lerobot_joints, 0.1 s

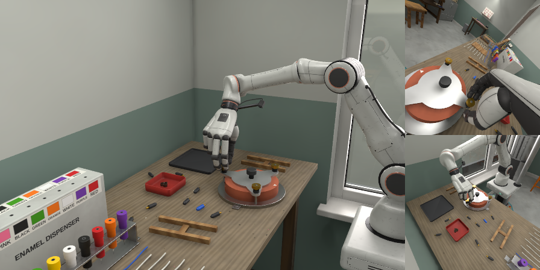R joints 8 30 77 6 101 -141, 634 54 90, -1 2 -100, -7 100 2, 36, tips 22 40 177, 34 95 178, 10 101 180, -14 57 94, -30 56 84. Torso joints 353. Base. Camera 43 1217 648, 48 -81 -33, -86 -51 -1
{"j1.pos": 7.7, "j2.pos": 29.6, "j3.pos": 77.5, "j4.pos": 5.9, "j5.pos": 101.0, "j6.pos": -140.6, "grip.pos": 26, "thumb_x.pos": 22.1, "thumb_y.pos": 40.5, "thumb_z.pos": 176.6, "index_x.pos": 34.1, "index_y.pos": 95.1, "index_z.pos": 178.1, "middle_x.pos": 9.8, "middle_y.pos": 100.7, "middle_z.pos": 179.8, "ring_x.pos": -14.1, "ring_y.pos": 57.4, "ring_z.pos": 93.9, "little_x.pos": -30.1, "little_y.pos": 55.8, "little_z.pos": 84.4, "t1.pos": 353.3, "forward.pos": 0.0, "left.pos": 0.0, "turn_left.pos": 0.0}

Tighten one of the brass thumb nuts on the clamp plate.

{"j1.pos": 6.8, "j2.pos": 31.4, "j3.pos": 74.8, "j4.pos": 5.5, "j5.pos": 101.0, "j6.pos": -139.3, "grip.pos": 23, "thumb_x.pos": 21.1, "thumb_y.pos": 39.5, "thumb_z.pos": 176.6, "index_x.pos": 34.0, "index_y.pos": 92.3, "index_z.pos": 178.3, "middle_x.pos": 8.6, "middle_y.pos": 92.4, "middle_z.pos": 178.1, "ring_x.pos": -14.2, "ring_y.pos": 57.5, "ring_z.pos": 94.0, "little_x.pos": -29.7, "little_y.pos": 55.8, "little_z.pos": 84.4, "t1.pos": 353.4, "forward.pos": 0.0, "left.pos": 0.0, "turn_left.pos": 0.0}
